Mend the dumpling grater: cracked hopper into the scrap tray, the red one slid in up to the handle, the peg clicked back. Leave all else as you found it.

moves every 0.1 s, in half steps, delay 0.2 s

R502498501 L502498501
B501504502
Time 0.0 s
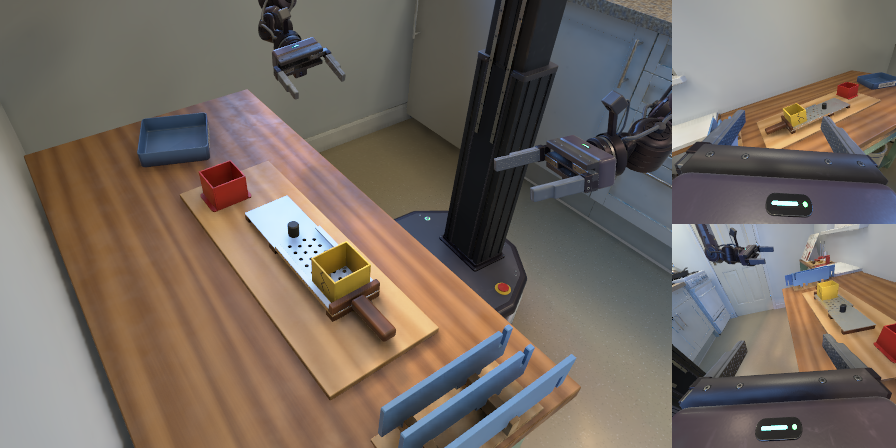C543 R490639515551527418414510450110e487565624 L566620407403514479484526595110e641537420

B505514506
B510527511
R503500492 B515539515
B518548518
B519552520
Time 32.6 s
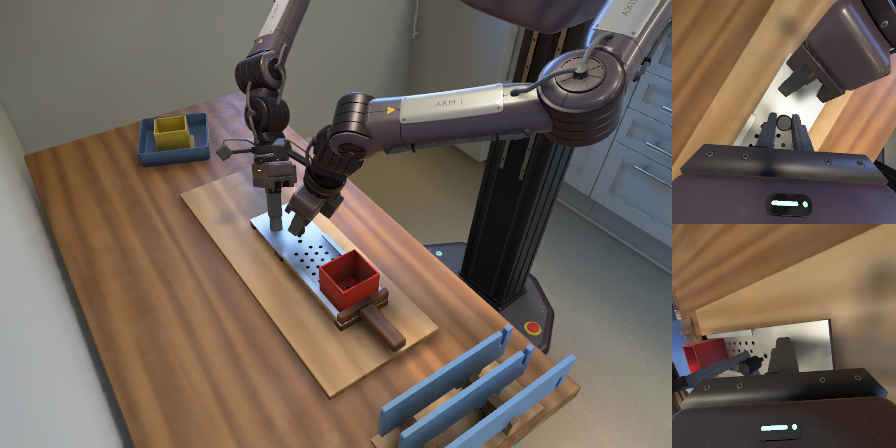C543 R470671432506583444458553573000e485582537 L480664427464591519548500588021e573577391

hold
L503498497
L501498496
hold
hold
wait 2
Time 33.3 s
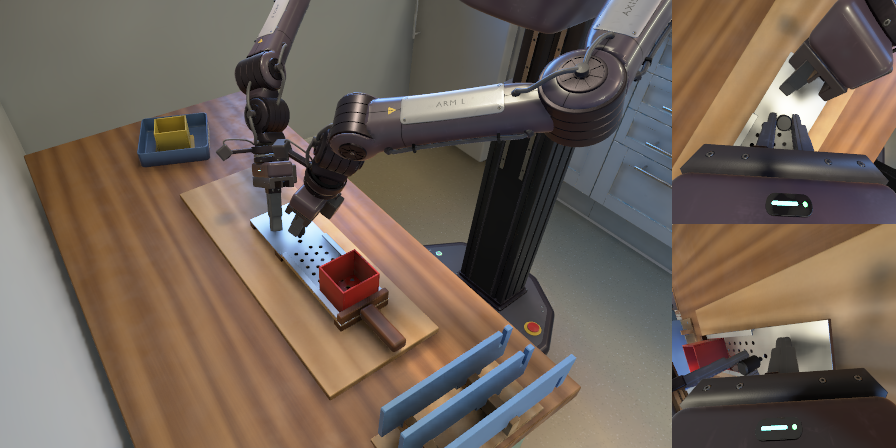C543 R470671432506583444458553573000e485582537 L480664427464591519548500588021e573577391

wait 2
L503504500
L503510500
L503512500
L503512500
L501512499
L501510499
L503506500
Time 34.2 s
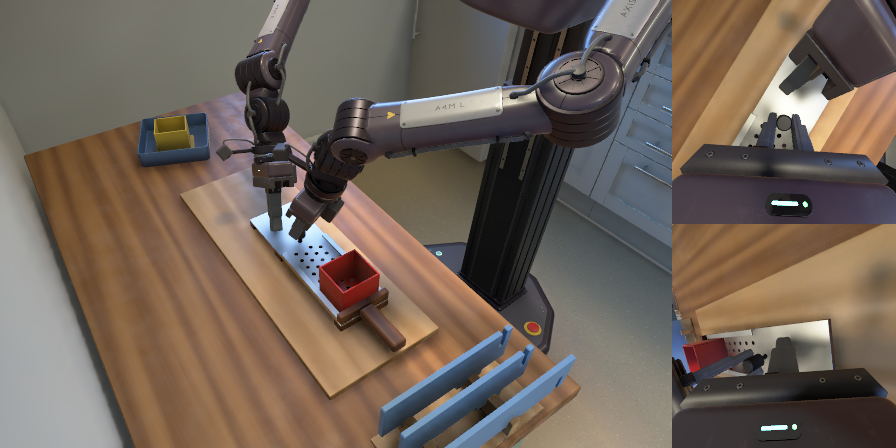C543 R470671432506583444458553573000e485582537 L480667427464591519548500588021e573578392

hold
hold
L503510500
L503516500
L503518500
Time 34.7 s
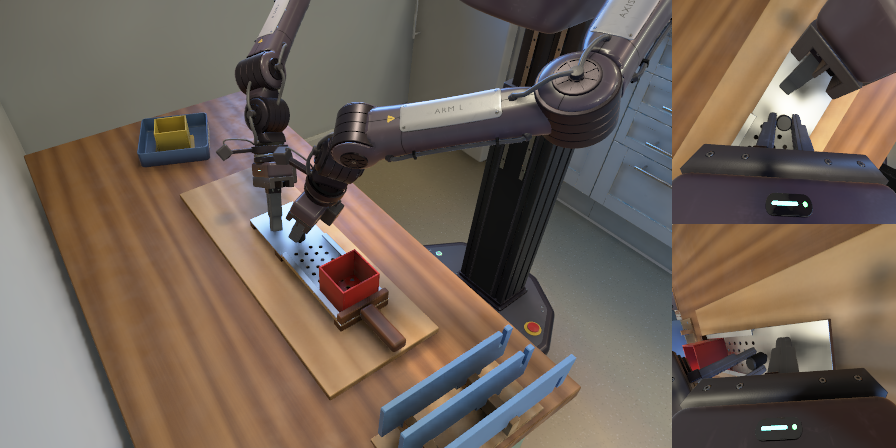C543 R470671432506583444458553573000e485582537 L480668427464591519548501588021e573579392

R504510501 L503520500
L503518500
hold
hold
L503506500
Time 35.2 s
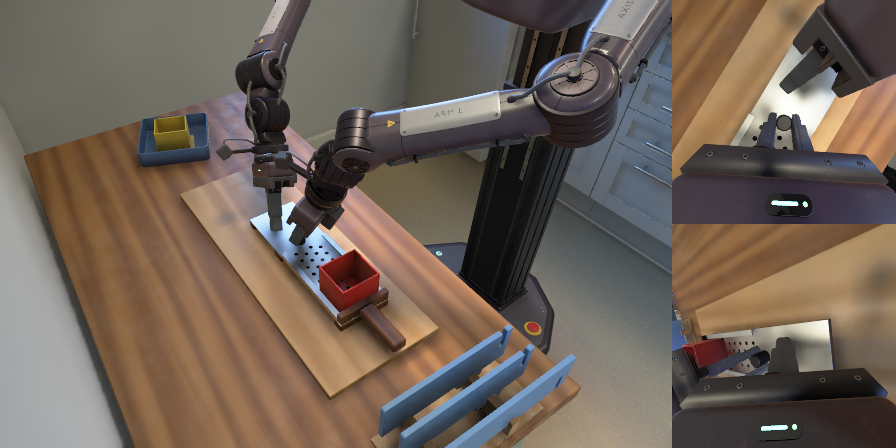C543 R470671432506583444458553573000e485583537 L480670427464591519548500588021e572579393

L503498500
L503496500
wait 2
L503498500
L503502500500500500519
hold
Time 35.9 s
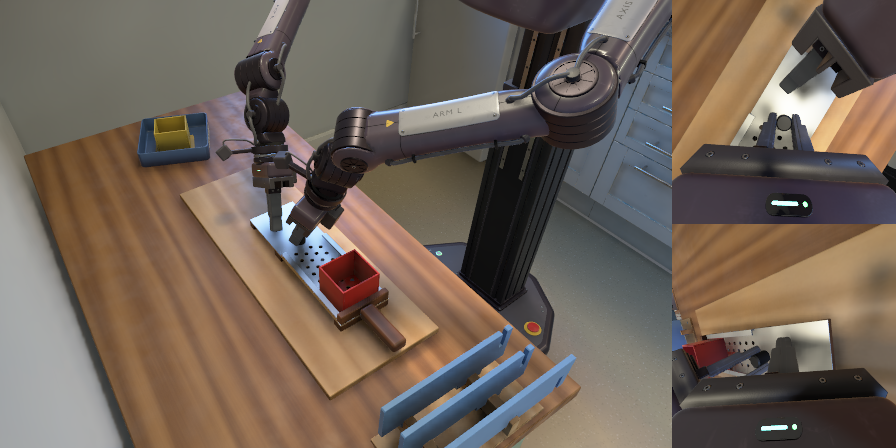C543 R470671432507583444458553574000e485583537 L480670427464591519548500588021e573579393

hold
hold
hold
hold
R504506501 L501494501
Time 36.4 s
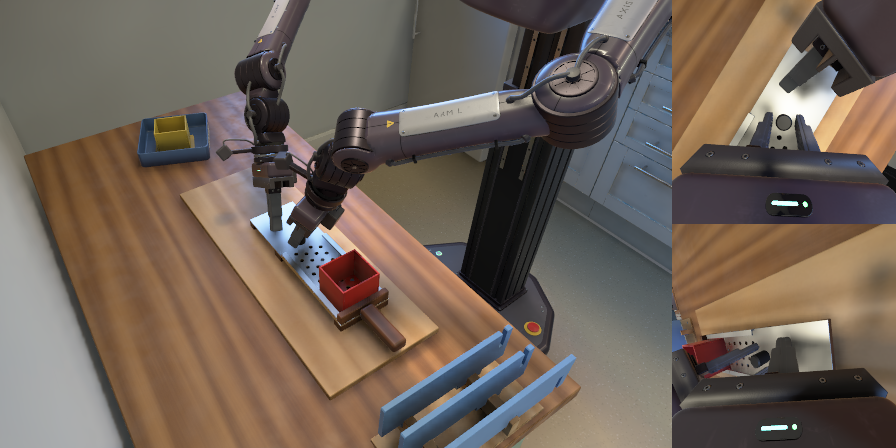C543 R470671432506583444458553573000e485583537 L481670427464591519548500588040e573579393

R504484504 L501474501
R506460508501498501540 L504450498500500500540
R510442531504498507540 L515430495500498500500
R518440557510498512540 L531422499500494500500
R521446574513496515540 L555434497499486499500
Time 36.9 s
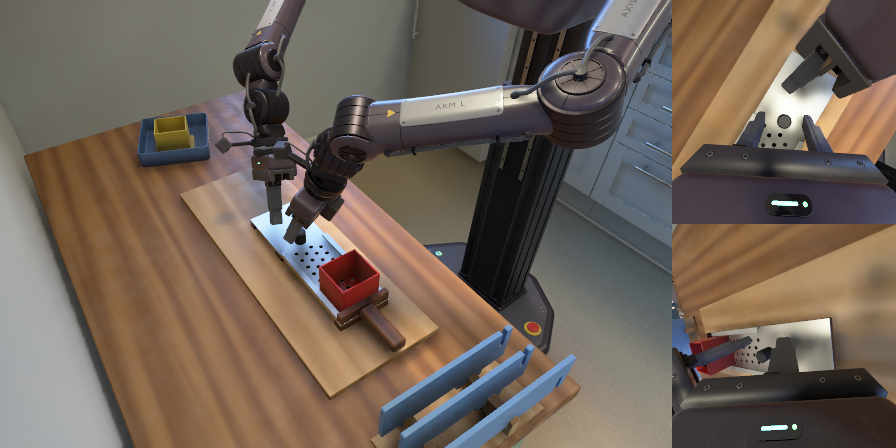C543 R470665434506583445457552574000e484581539 L481663426464591519548500588061e573577391

R521452580515494516540 L575452493500480497500
R520456581515494516540 L586462490500476497500
R520456579516496515540 L586466490500476497500
R518458577516496515534 L582468492500478497500
R518462572513496515500 L576468492500482497500
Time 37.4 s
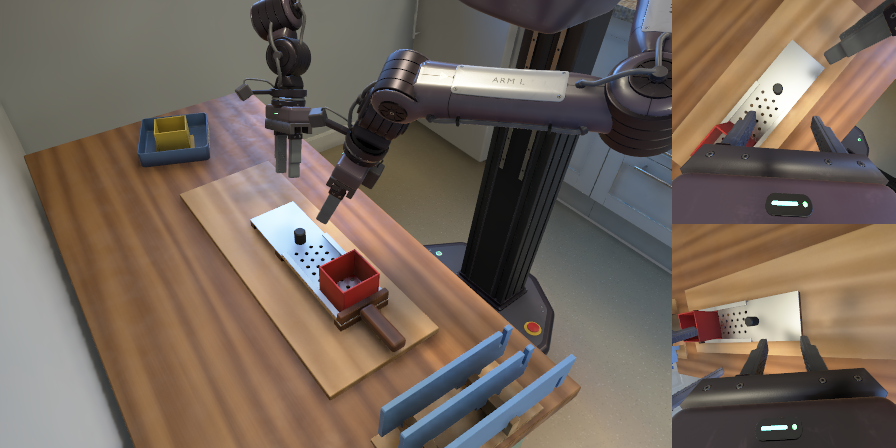C543 R476650457494590458447533578061e483569560 L501646424463592511530500595080e591573378

R515470555510496510500 L559476495500486497500
R510480536507498507500 L538486497500490497500
R503492517 L518494498
R502498504
L500500500500500500500
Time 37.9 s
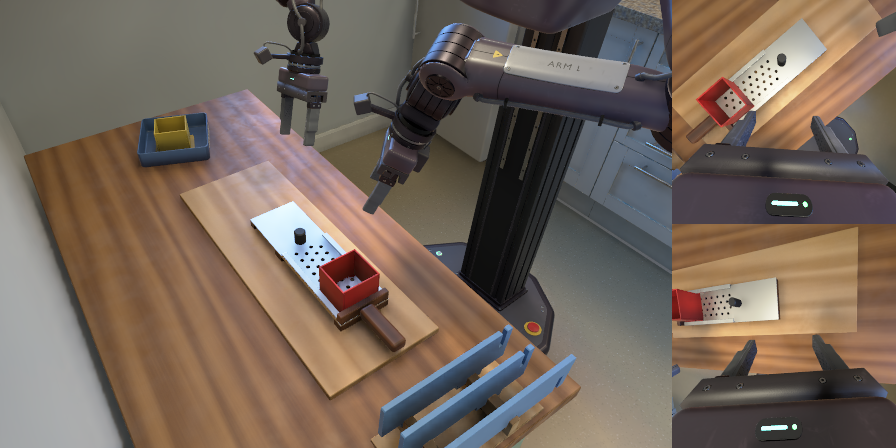C543 R478643470486593465442521579080e485562568 L514641423463593507518500598080e600570374

L501500501
hold
hold
hold
R504500498 L504500501
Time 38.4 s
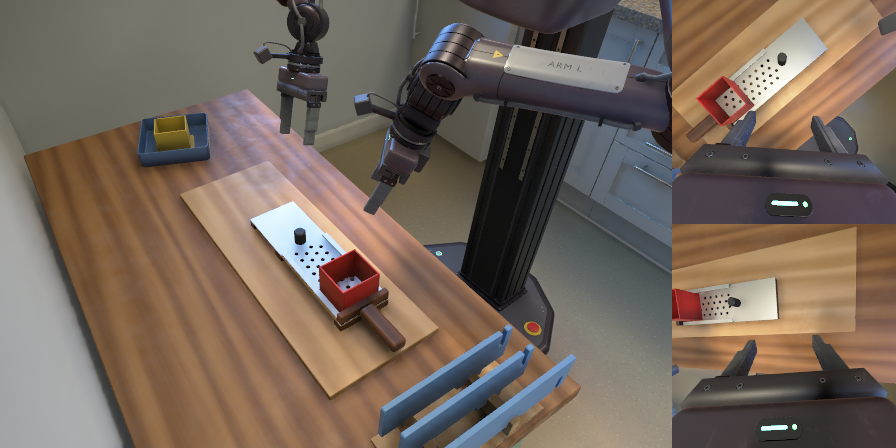C543 R478643470487593465442521579080e485562568 L514641423463593507518500598080e600570374

hold
hold
hold
hold
hold
hold
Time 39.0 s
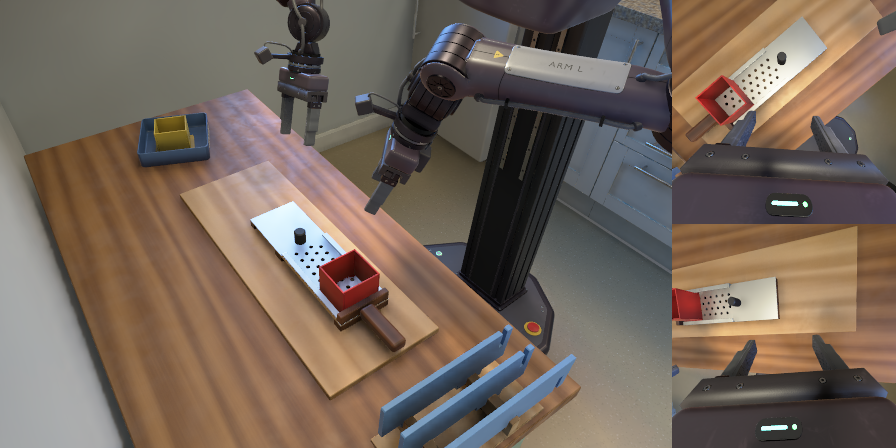C543 R479643470487593465442521579080e485563568 L515641423463593507518500598080e600570374

hold
hold
hold
hold
hold
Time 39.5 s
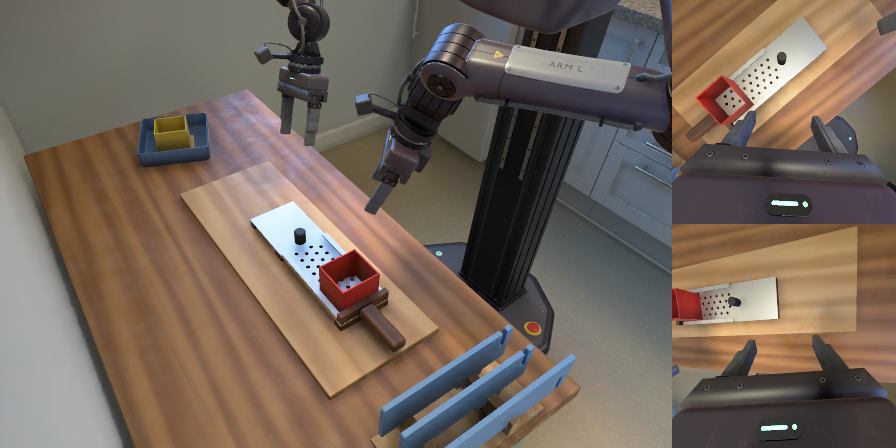C543 R479643470487593465442521579080e485563568 L514641423463593507518500598080e600570374

done
